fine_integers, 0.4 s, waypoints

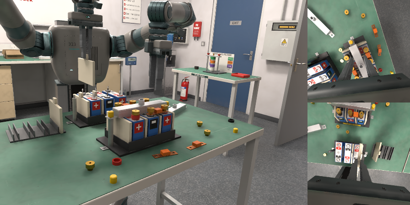R 402 -51 288, 1 -1 -100, 19 -98 1, 9. L 665 140 203, 0 0 -100, 100 -5 0, 41. Base. Camera 1440 -287 378, -85 46 -26, 47 88 5
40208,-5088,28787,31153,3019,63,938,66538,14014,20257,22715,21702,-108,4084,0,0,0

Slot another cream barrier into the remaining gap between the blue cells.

37044,4285,25625,31243,3303,64,38,66515,14084,20277,22711,21697,-104,4084,-1,1,-2
